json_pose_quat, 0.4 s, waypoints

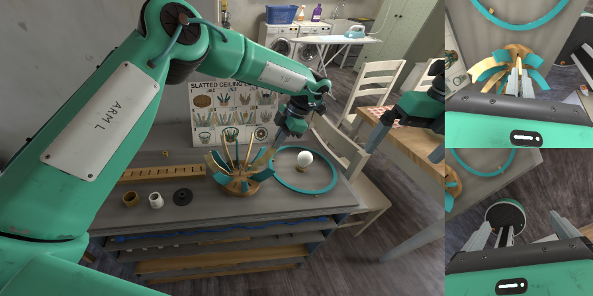R 498 -281 338, 0 0 -100, 0 -100 0, 110. L 631 -45 197, -9 25 -97, -95 -32 0, 5. Base. Head 14 42. Camera 136 18 603, 72 18 -67, 24 -97 0
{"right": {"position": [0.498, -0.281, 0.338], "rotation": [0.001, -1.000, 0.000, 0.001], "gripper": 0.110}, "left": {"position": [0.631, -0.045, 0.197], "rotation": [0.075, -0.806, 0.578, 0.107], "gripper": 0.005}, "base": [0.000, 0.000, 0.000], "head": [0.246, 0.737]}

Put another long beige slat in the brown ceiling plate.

{"right": {"position": [0.499, -0.280, 0.338]}, "left": {"position": [0.632, -0.043, 0.168], "rotation": [0.069, -0.810, 0.573, 0.105], "gripper": 0.000}}
